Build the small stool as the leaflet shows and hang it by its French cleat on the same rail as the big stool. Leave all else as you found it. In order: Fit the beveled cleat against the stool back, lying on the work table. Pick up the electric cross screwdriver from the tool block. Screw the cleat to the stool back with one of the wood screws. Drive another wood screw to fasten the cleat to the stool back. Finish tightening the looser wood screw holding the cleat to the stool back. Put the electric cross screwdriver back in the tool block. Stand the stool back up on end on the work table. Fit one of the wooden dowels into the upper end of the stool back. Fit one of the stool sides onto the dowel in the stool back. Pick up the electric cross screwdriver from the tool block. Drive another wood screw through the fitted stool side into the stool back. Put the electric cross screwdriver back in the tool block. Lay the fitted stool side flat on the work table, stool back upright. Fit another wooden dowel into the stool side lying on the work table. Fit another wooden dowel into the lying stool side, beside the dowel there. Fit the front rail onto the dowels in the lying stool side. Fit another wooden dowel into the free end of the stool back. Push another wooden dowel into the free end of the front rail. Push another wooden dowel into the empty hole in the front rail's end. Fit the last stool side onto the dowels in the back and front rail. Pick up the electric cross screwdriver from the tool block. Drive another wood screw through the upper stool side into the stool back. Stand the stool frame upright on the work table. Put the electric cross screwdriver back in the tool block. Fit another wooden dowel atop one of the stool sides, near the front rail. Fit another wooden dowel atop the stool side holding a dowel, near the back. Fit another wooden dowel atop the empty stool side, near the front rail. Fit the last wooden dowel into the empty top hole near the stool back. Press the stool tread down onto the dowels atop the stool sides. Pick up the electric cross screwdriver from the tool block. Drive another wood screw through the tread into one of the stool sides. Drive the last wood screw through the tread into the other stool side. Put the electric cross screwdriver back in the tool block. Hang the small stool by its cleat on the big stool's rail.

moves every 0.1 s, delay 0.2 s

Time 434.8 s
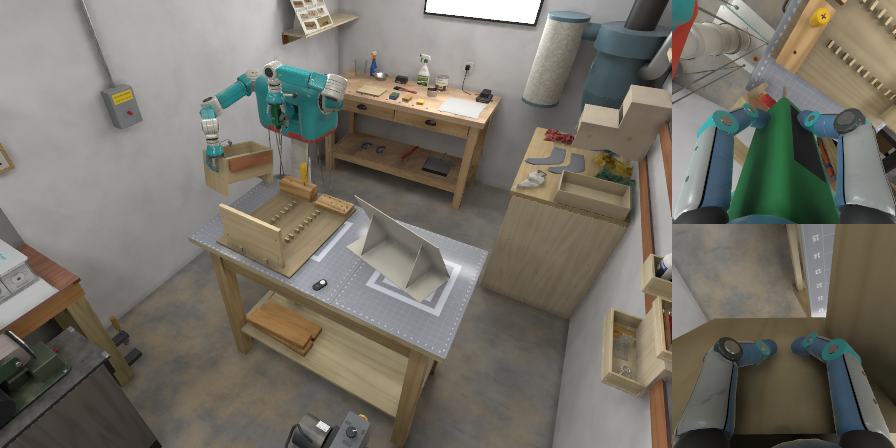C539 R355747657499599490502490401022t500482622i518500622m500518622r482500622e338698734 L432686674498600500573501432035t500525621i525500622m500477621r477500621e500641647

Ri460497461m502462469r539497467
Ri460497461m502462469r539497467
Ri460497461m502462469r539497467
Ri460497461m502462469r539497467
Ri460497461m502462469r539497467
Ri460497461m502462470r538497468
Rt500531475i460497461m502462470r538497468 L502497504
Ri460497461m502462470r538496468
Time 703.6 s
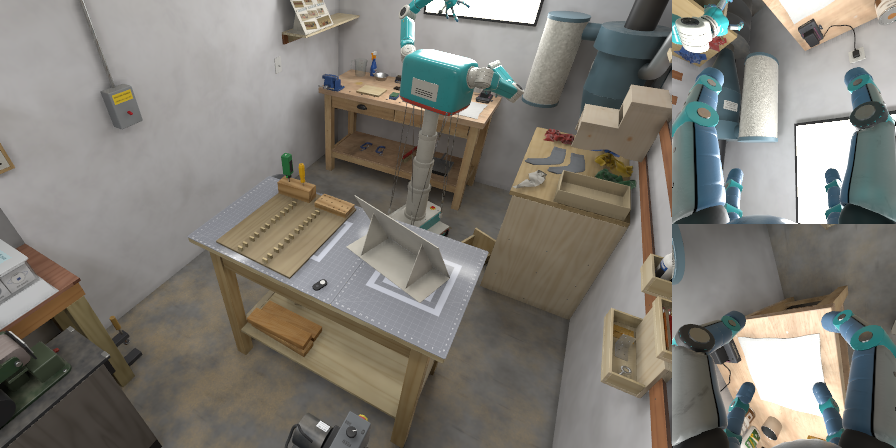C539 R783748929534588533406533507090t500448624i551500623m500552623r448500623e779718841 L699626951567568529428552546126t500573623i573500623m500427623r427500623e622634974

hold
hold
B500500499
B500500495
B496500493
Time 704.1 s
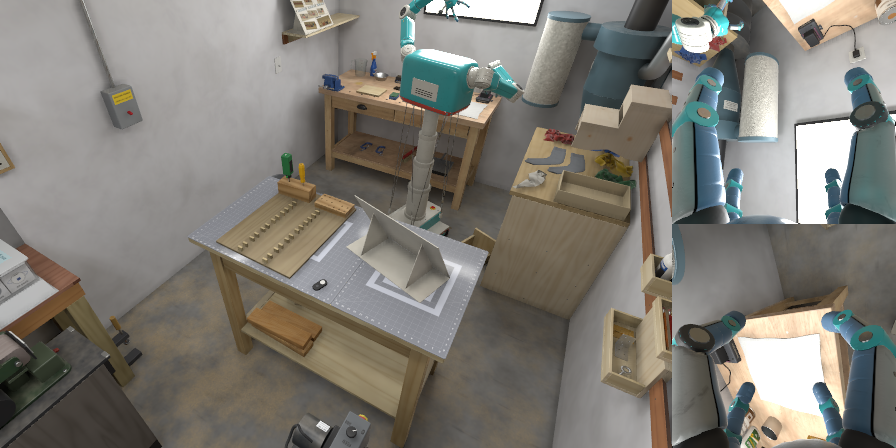C539 R783748928534588533406533507090t500448624i551500623m500552623r448500623e779718841 L699626950567568529428551546126t500573623i573500623m500427623r427500623e622634974

B495500486
B496499476
B496498468
R501500499 B496498460
R502500499 L503500501 B497497453
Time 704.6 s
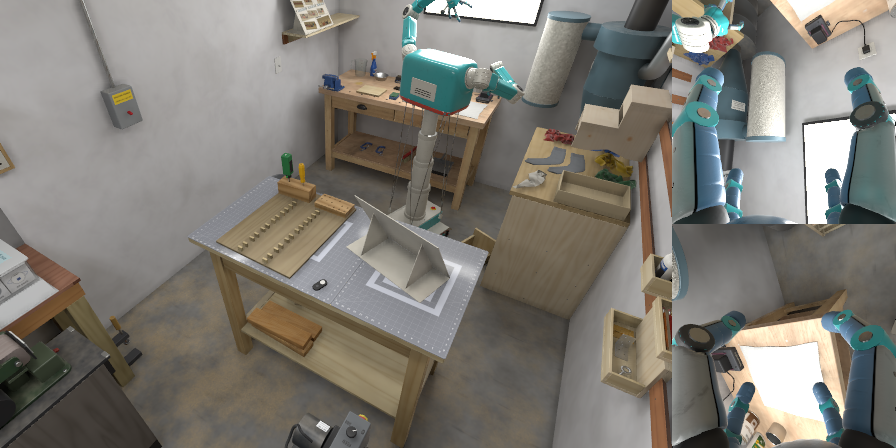C539 R786747921536588531407533512090t500448624i551500623m500552623r448500623e778718836 L703626948569568525431552551126t500573623i573500623m500427623r427500623e627633976

B497496447
B497494444
L499498499 B497492439
B497490433
L501499499 B496489428
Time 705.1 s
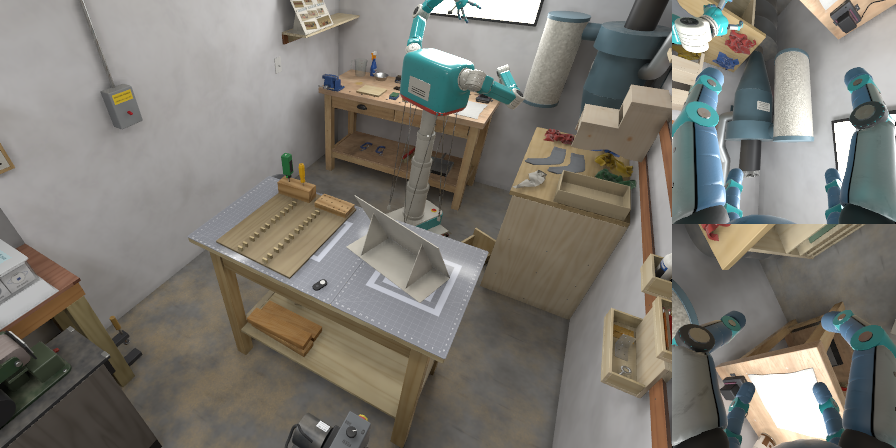C539 R794747897541588524410533529090t500448624i551500623m500552623r448500623e770718816 L717626939572568512441552562126t500573623i573500623m500427623r427500623e646634980

R500499499 B496487423
B496485417
B497482414
B497480412
B497478411
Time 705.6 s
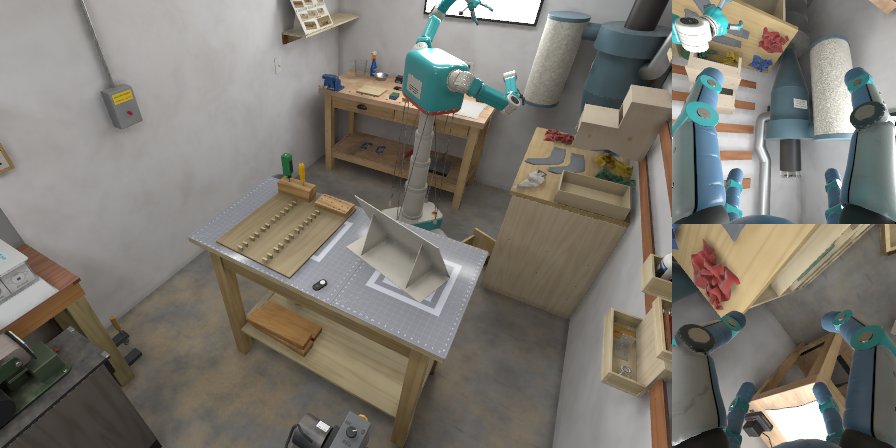C539 R797747863545588513421533551090t500448624i551500623m500552623r448500623e754718791 L734626922573568494459552575126t500573623i573500623m500427623r427500623e674633980

R500499500 L500499500 B496476413
B496473414
B496470415
R500499499 L500499499 B496467415
B495465419
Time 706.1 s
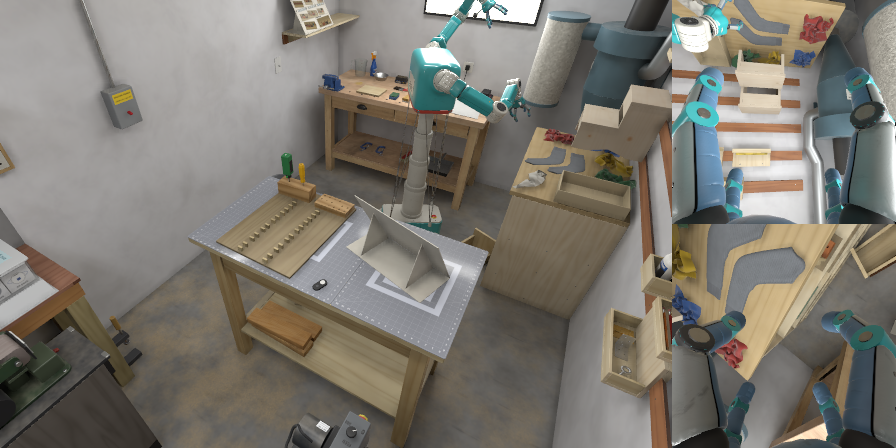C539 R791748820547588498441533573090t500448624i551500623m500552623r448500623e727718766 L749626897567568471485552584126t500573623i573500623m500427623r427500623e711633971

B495462425
B495459425
B495456428
B495453438
B494451440
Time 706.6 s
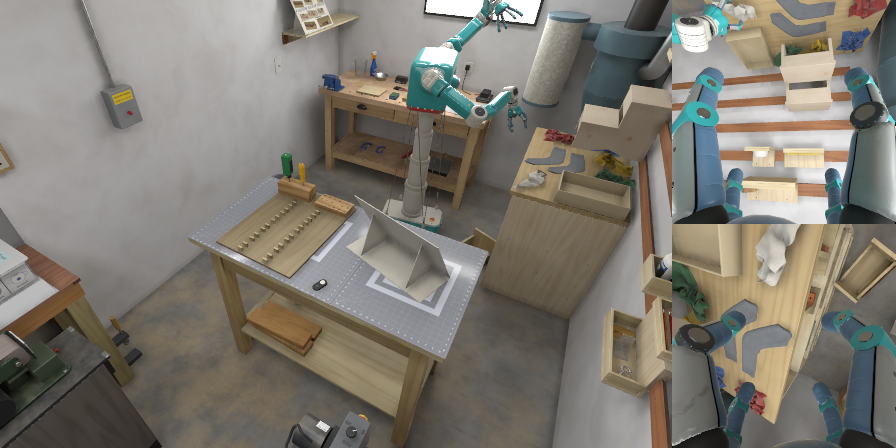C539 R772747782544588483467533588090t500448624i551500623m500552623r448500623e695718750 L757626868555568451512552585126t500573623i573500623m500427623r427500623e744633950

B494449443
B494446443
L499499499 B494444447
B494442452
B495441447
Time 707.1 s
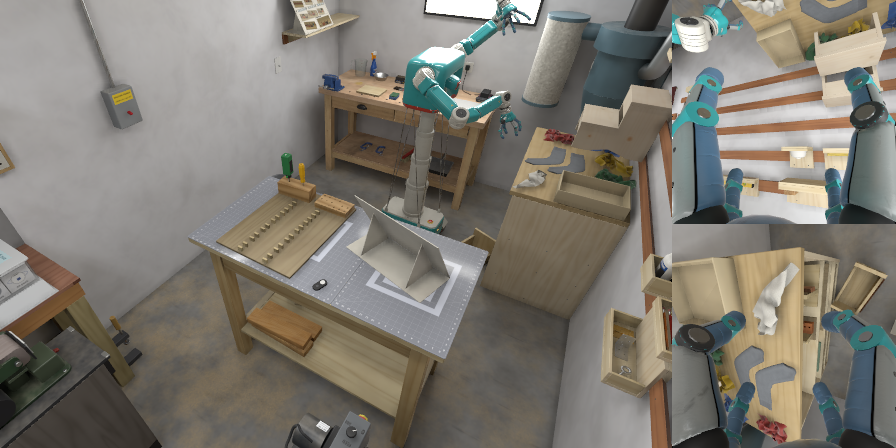C539 R754748760539588474487533593090t500448624i551500623m500552623r448500623e670718746 L758626847543568440530551580126t500573623i573500623m500427623r427500623e764633929

B496441440
B499439453
B501437463
B503437467
B506436483
